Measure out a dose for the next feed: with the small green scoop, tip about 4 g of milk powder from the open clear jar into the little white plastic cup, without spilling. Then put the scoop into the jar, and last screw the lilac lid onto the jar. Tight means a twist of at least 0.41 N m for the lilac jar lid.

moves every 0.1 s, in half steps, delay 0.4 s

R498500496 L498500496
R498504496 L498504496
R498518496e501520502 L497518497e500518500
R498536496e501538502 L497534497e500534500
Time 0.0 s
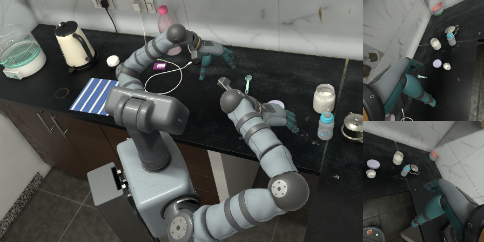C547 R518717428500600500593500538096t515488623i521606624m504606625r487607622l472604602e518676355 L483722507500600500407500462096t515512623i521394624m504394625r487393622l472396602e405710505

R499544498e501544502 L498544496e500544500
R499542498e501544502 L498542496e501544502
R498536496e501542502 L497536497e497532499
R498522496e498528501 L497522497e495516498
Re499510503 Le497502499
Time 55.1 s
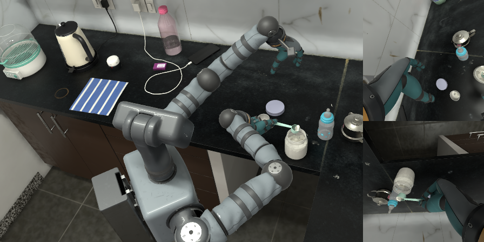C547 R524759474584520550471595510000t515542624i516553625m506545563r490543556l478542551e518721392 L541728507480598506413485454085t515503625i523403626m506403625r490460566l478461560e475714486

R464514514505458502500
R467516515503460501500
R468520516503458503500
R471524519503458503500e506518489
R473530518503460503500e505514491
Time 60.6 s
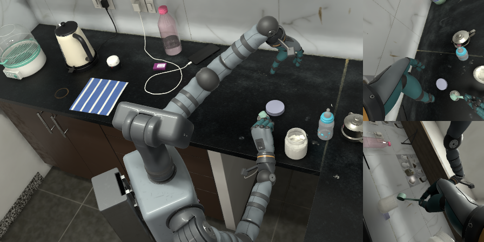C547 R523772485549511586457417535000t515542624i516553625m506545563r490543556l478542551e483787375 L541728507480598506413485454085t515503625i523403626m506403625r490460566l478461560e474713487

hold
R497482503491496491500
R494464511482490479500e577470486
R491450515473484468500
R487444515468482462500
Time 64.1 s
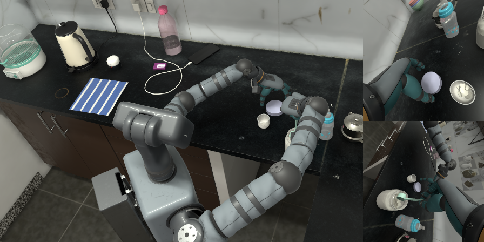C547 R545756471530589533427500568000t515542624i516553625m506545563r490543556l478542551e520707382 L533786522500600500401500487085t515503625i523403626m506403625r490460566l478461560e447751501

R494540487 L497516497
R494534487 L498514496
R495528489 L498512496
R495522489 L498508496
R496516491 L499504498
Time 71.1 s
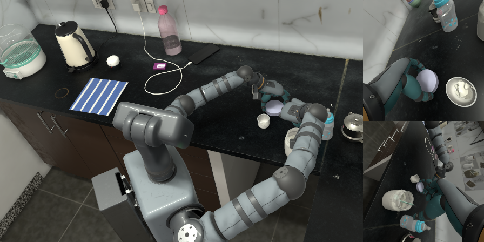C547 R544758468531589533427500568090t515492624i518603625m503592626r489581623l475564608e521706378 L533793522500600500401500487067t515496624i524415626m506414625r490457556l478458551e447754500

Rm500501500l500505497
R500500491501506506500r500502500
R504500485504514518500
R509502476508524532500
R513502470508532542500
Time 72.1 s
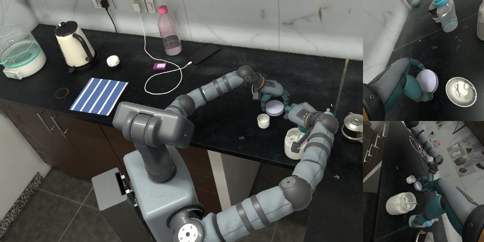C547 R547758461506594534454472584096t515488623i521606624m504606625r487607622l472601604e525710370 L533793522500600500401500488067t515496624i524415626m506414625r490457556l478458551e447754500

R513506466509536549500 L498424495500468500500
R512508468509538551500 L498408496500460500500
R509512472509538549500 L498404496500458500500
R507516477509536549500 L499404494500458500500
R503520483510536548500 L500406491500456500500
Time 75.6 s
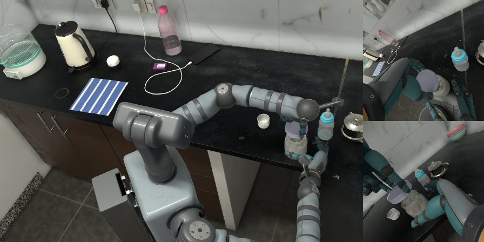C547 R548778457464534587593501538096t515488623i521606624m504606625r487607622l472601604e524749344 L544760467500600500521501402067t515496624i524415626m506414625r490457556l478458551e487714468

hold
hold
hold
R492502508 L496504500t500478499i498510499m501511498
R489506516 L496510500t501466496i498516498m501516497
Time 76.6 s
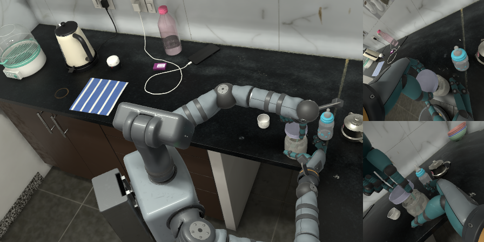C547 R547780460464534587593501538096t515488623i521606624m504606625r487607622l472601604e523751346 L544763467500600500521501402066t514496624i523415625m507415625r490457556l478458551e487714468

R492506512 L496516500e502504495
R494500507 L497512499
R496498502 L497506499
hold
hold
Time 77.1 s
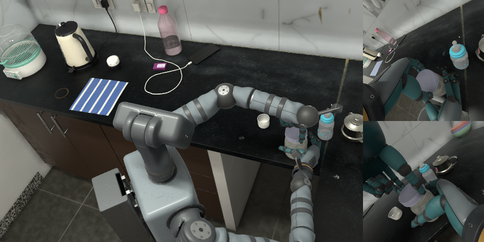C547 R544782467464534587593501538096t515488623i521606624m504606625r487607622l472601604e522755352 L544769467500600501521501402065t515495625i523415625m507414625r490457556l478458551e487715468

hold
hold
hold
L497502499
L497504499
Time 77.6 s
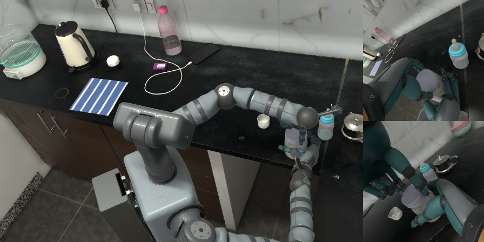C547 R544782467464534587593501538096t515488623i521606624m504606625r487607622l472601604e522755352 L544769467500600501521501402065t515495625i523415625m507414625r490457556l478458551e488715467

L497506499
L496508500
L496508500
L496508500
L496508500
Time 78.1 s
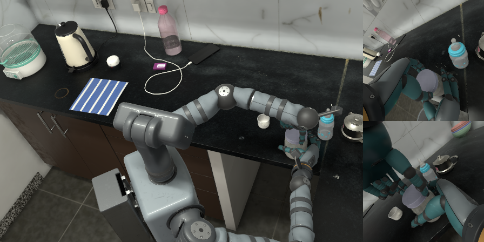C547 R544782467464534587593501538096t515488623i521606624m504606625r487607622l472601604e522755352 L545770467500600500521501402065t515495625i523415625m507414625r490457556l478458551e488716467

L497510499
L497500499500500500500
hold
hold
hold
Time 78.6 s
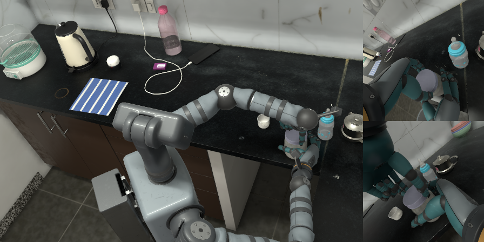C547 R544782467464534587593501538096t515488623i521606624m504606625r487607622l472601604e522755352 L544771467500600500522500402065t515495624i523415625m507414625r490457556l478458551e488716468

hold
hold
hold
hold
hold
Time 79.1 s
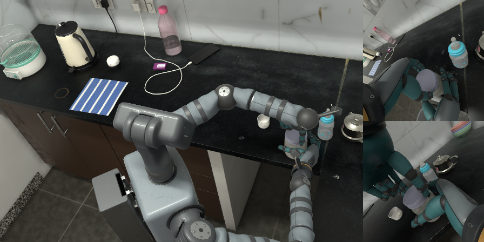C547 R544782467464534587593501538096t515488623i521606624m504606625r487607622l472601604e522755352 L544771467500600500521500402065t515495625i523415625m507414625r490457556l478458551e488716468

hold
hold
Rt500501500i500496501m500499500r500499500l500498501
Rt500504501i500491501m500495500r500495500l500495503
Rt500505501l500495503
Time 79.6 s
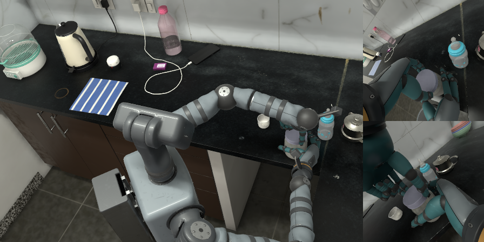C547 R544782467464534587593501538096t515488623i521606624m504606625r487607622l472601604e522755352 L544771467500600500521500402065t515495625i523415625m507414625r490457556l478458551e488716468

Rt500509501i500494500m500495500r500496500l500495502
Ri500495500m500495500r500496500
Rt500506500i500494500m500495500r500496500l500495502
Rt500505500i500494500m500495500r500496500l499495501
Rt500505500i500494500m500495500r500496500
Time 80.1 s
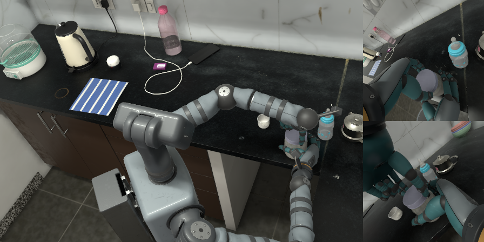C547 R544782467464534587593501538090t515494624i521597625m504601625r487602622l473594607e522755352 L544771467500600500521500402065t515495625i523415625m507414625r490457556l478458551e488716468

Rt500505500i500499500m500495500r500496500l500497500
Rt500502500m500495500r500496500l500496500
Rt500499500m500495500r500496500
Rm500495500r500496500l500496500
Rt500503501i500498501m499500500r500494500l500504500
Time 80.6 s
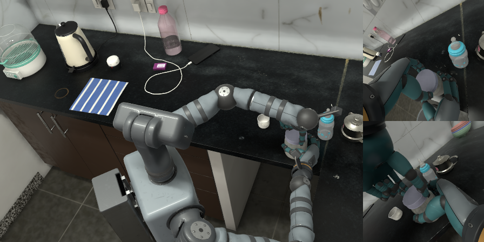C547 R544782467464534587593501538075t515502624i521591625m504594625r488596622l472586610e522755352 L544771467500600500521500402065t515495624i523415625m507414625r490457556l478458551e488716468

Rt501518500i500491500m500497499r500493500
Rt501531498i500484500m500493499
Rt502538495i500480499m500490499l500499500
Rl500499500
Rt502537494
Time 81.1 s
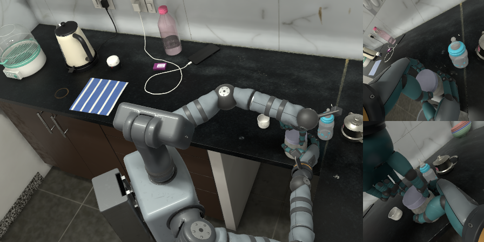C547 R544782467464534587593500538072t515503625i521590625m504590625r487589622l472587610e522755352 L544771467500600500521500402065t515495624i523415625m507414625r490457556l478458551e488716468

Ri499480499m500490499
Rl500499500 Li499519498m500519496
Rt502537494i499479499m500489499
hold
hold
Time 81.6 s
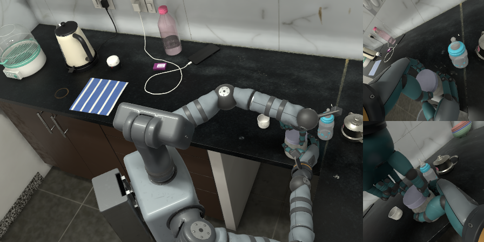C547 R544782467464534587593500538070t515505625i521590625m504590625r487590622l472586610e522755352 L545771467500600500521500402065t515495624i523415625m507414625r490457556l478458551e488716468

hold
R499498498
hold
hold
L496502500500520500500
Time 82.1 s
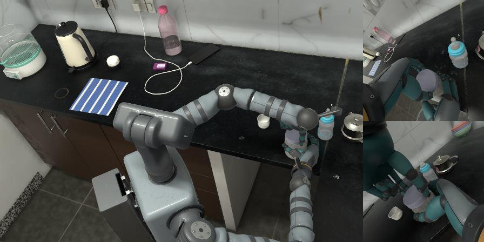C547 R544782467464534587593500538070t515505625i521590625m504590625r487590622l472585610e522755352 L545771467500600500521500402065t515495624i524415625m507414625r490457556l478458551e488716468

L496502500500542500500
L496502502500560500500
L496502502500576500500
L496502500501582502500e458488558
L496502500501582502500
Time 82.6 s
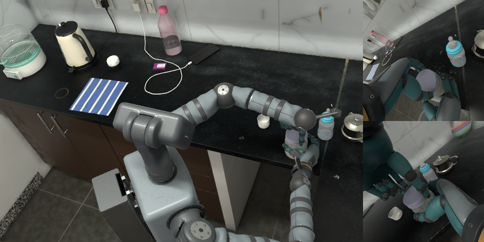C547 R544782467465534587593500538070t515505625i521590625m504590625r487590622l472585610e522755352 L544771467500600500506500400065t516495625i524415625m507415625r490457556l478458551e486715471

L496502500500582500500
L495502498500584500500e448500551
L495502498500584500500
L495502498500582500500
L495502498500584500500
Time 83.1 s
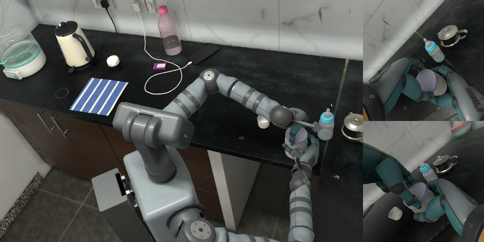C547 R544782467465534587593500537070t515505625i521589625m504590625r487590622l472585610e522755352 L545771467500600500437500423065t517495625i524415625m507415625r490457556l478458551e474713487

L495502498500582500500
L495502498499578498500t499464494e477514517
L495502498499574498500
L496502500500572500500
L496502500500572500500
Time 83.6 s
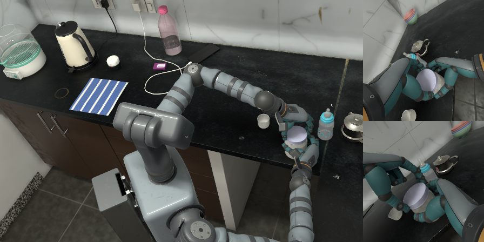C547 R544782467465534587593500537070t515504625i521589625m504590625r487590622l472585610e522755352 L544771467499600500400499490065t517495625i524415625m507414625r490457556l478458551e461716498

R500498496 L496502500502574499500e525546491
L496502500502580499500
L496504500500582500500
L496502500500584500500
L496502500500574500500
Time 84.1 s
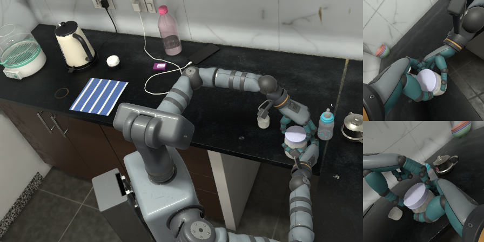C547 R544782467465534587593500537070t515504625i521589625m504590625r487590622l472585610e522755352 L544771467500600501417499556065t516495625i524415625m507414625r490457556l478458551e462723498

L496502500500556500500
L494502501500536500500
hold
hold
hold
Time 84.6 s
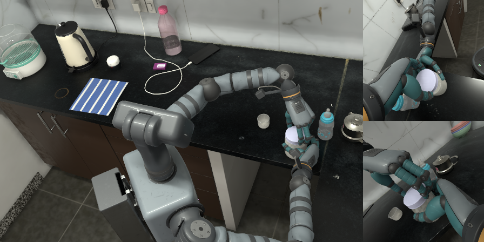C547 R544782467465534587593500537070t515504625i521589625m504590625r487590622l472585610e522755352 L544771467500600500472500596065t516495624i524415625m507414625r490457556l478458551e476727487

L497498497500500500500
hold
hold
hold
Lt501467496i498517499m500517497
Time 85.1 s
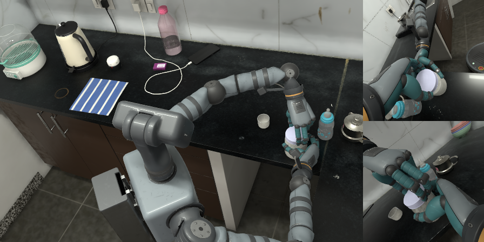C547 R544782467465534587593500537070t515504625i521589625m504590625r487590622l472585610e522755352 L544771467500600500478500598065t515495624i524415625m507414625r490457556l478458551e478727485

Lt500485500i499508500m500508499
L495500498t500501500i500499500m500500501
Lt500501500m500499500
Lt500501500i500498500m500498500
Lt500502500i500499500m500498499
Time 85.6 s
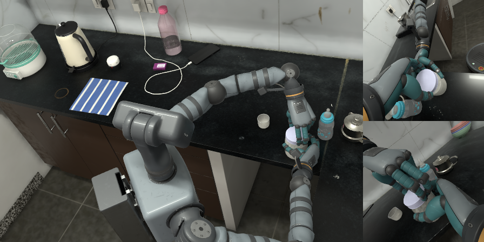C547 R544782467465534587593500537070t515505625i521589625m504590625r487590622l472585610e522755352 L544771466500600499478501598066t515495625i524414625m507414625r490457556l478458551e478727485

Lt500503500i500497500m500497500
Lt500508500i500490500m500491500r500502504l500500503
Lt500508500i499489500m500488500r500501503l500501503
Lt500505500i500492500m500492500r500502507l501502506
Li500498500m500498500r500500504
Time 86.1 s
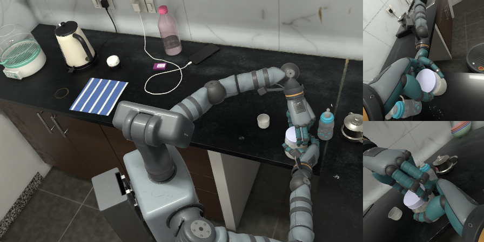C547 R544782467465534587593501538070t515505625i521589625m504590625r487590622l472585610e522755352 L544771467500600500478500598074t515499624i524410625m506410625r490457556l478458551e478727485

L497502499502476499500r500500504l500500503
L496506500503442501500r500500502l500500502
L494506501500424500500r500500502l500500502
L496502500499420498500l501501502e443496545
L497498497499418498500r500500501
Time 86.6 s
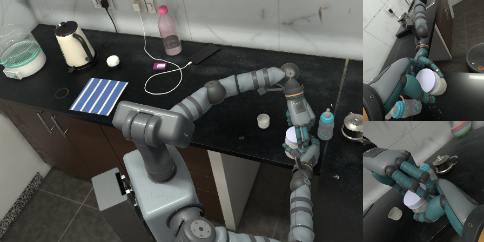C547 R545782467464534587593501538070t515505625i521589625m504590625r487590622l472585610e522755352 L545772467500600501465499594090t515506624i524401626m506401626r490458563l478460557e475727487

L498498496499420498500r500501501
L501498497499424498500e483472510
L501500497498426501500m498497499r500501501
L499500498498422501500e510486493
L499500498500418500500
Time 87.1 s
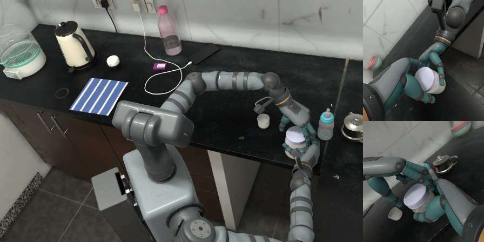C547 R545782467464534587593501538070t515505625i521590625m504590625r487590622l472585610e522754352 L544772467500600501410500544088t515505624i524401626m508404626r490459565l479461560e460725499

L502498499502414499500i498495499
L502498499501404502500i498494498
L499500498501398502500i499498499
L497498499502396499500i500501500
L497498499500398500500
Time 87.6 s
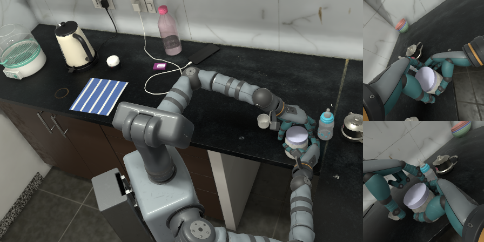C547 R544782467464534587593501538070t515505625i521589625m504590625r487590622l472585610e522755352 L544772467500600500403500477089t515505624i524402626m506401625r490460566l479461560e462720498

L497500497501398502500e571504423
L497500497501396502500i501500500
L496502495501396502500e558498409
R497500499 L494502496499418503500e542492422
L495496498500460500500
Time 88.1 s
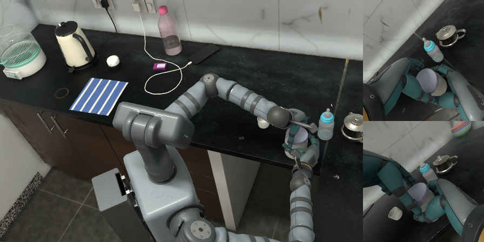C547 R544782467464534587593501538070t515505625i521589625m504590625r487590622l472585610e522755352 L544772467501600500464500407089t515505625i523401625m506401625r490460566l479461560e479720483

Lt500495500i500506500m501506501
hold
L497500499500500500500i500505500
Lt500496500i500505500m500505500
Lt500496500i500506500m500504500
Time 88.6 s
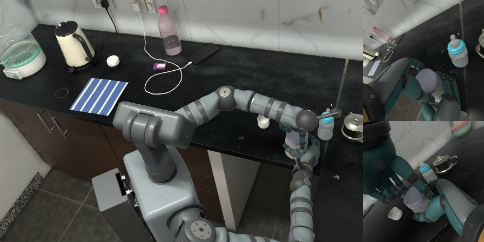C547 R544782467464534587593500538070t515505625i521589625m504590625r487590622l472585610e522755352 L544772467500600500521500402088t515504625i524402625m506401625r490460566l479461560e488719469

Lt500496500m500505500
Lt500501500i500505500m500505500
Li500505500m500505500
Li500501500m500505500
Lm500505500
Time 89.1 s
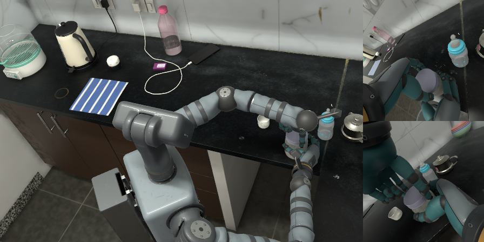C547 R544782467464534587593500538070t515505625i521589625m504590625r487590622l472585610e522755352 L544773467500600500521500402072t515498625i524412625m507411626r490460566l479461560e488719469

Lm500505500
Lt500494500i499504500m500503499
Lt500480500i499510500m500508498r500500498l500500498
Lt501467498i499516499m499515497r500500497
Lt502464497i499518498m499517496l501500497
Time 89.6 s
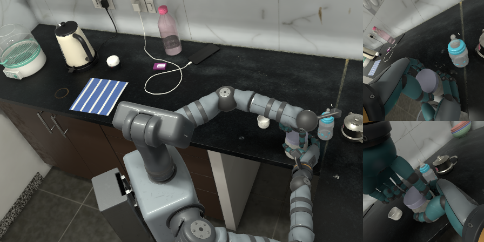C547 R544782466465534587593500538070t515505625i521589625m504590625r487590622l472585610e522755352 L544773467500600500521500402071t515500625i524414625m507416626r490460566l479461560e488719469

L496498500t502464496i499519498m499519496r500500497
Lr500500497l501499497
hold
Lr500500497l500500498
Ll500500498
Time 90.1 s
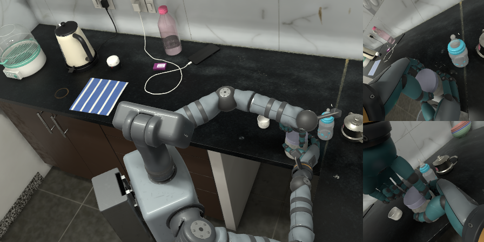C547 R544782467465534587593500538070t515505625i521589625m504590625r487590622l472585610e522755352 L544773467500600500521500402066t516497625i524416625m506417625r490460563l479461557e488719469

L497500499500516500500m500518496r500499497l500500498
L497500499500536500500
L496500500500556500500t500463495l500499498
L496502500500572500500e468484551
L497502499500580500500t499464495r499499499
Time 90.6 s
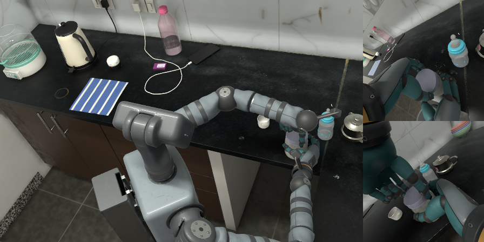C547 R545782466465534587593500538070t516505625i521589625m504590625r487590622l472585610e522755352 L544773467500600500516500401066t516497625i524416625m506417625r490460559l479460553e487719470

L497500499500582500500
L497502499500582500500
L497502497500582500500t498464496r500499499l500499499
L495500498500582500500e449504547
L495502498500582500500
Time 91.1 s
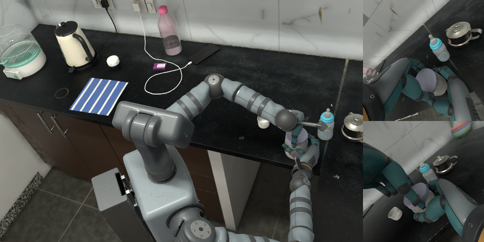C547 R544782467465534587593500537070t515504625i521589625m504590625r487590622l472585610e522755352 L544773467500600500452500412066t517497625i524416625m506417625r490458557l479459551e477716485

L497502497501582502500
L497502497499582503500
L495502498498578501500
L496500500500572500500
L496502500500570500500
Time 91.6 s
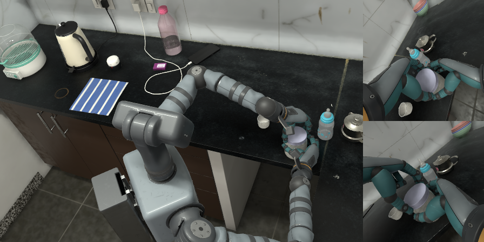C547 R544782467465534587593500538070t515504624i521589625m504590625r487589622l472585610e522755352 L544773467500600501404500473066t515496625i524416625m506416626r490458556l478458551e464717497

L497500499498572501500
L497500499498568501500
L497500499500558500500
L496500500500550500500
L496500500499546503500t502465495i498520497r500499500
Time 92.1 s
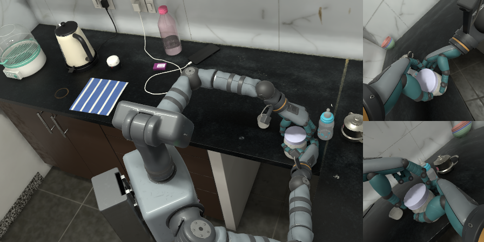C547 R544782467464534587593500538070t515504624i521589625m504590625r487589622l472585610e522755352 L544773467500600500412500548066t514496625i524416626m506416626r490458556l478458551e460723499

L496500500501544502500
L496500500500544500500
L496500500501544502500
L495500498501538502500
L495500498501530502500
